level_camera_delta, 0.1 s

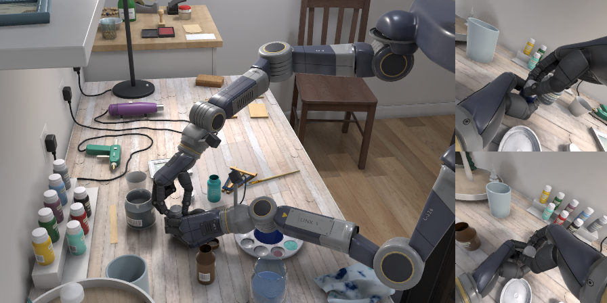R -112 692 848, 13 94 -32, -92 -1 -39, 19, tips 25 29 124, 22 64 125, 3 63 123, -10 43 56, -22 42 51. L -123 735 865, -67 42 62, 70 8 71, 0, tips 20 -39 122, 22 -56 123, 7 -51 122, -10 -44 54, -22 -42 50. Camera 768, 1 53 85, 100 -2 0

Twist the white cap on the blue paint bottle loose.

R499502503500484499484t488542477i498480492m502484493r500500500l501499501 L500498499501502501500t496458472i497521490m498515490r500500502l500500500
